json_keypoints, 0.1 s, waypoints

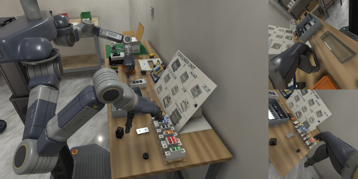R 401 -398 225, 0 0 -100, 91 43 0, 96, tips 15 -12 123, 21 106 124, 4 106 125, -13 107 122, -28 104 102. L 443 285 54, 0 0 -100, 8 100 0, 36, tips 15 -11 124, 15 -79 125, 6 -44 67, -10 -42 60, -21 -40 54. Base. Camera 315 -818 656, 13 82 -56, 98 -18 -4
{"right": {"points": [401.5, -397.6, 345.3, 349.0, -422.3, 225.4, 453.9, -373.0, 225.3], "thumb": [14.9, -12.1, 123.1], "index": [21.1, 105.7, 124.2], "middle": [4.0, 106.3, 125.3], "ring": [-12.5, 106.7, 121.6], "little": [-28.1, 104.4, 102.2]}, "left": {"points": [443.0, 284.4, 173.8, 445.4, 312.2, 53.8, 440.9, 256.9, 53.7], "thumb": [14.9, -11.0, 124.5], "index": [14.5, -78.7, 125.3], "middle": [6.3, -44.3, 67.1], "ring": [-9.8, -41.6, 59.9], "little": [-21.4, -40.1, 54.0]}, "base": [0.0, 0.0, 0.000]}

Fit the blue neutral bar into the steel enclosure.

{"right": {"points": [401.1, -397.2, 345.5, 349.0, -422.4, 225.5, 453.9, -373.0, 225.6]}, "left": {"points": [441.9, 280.3, 218.3, 444.4, 300.3, 98.2, 441.4, 259.0, 98.4], "thumb": [15.9, -29.0, 122.5], "index": [16.5, -60.7, 122.3], "middle": [6.3, -43.8, 65.8], "ring": [-9.8, -42.6, 57.9], "little": [-21.1, -40.1, 53.7]}, "base": [0.2, -0.7, -0.001]}
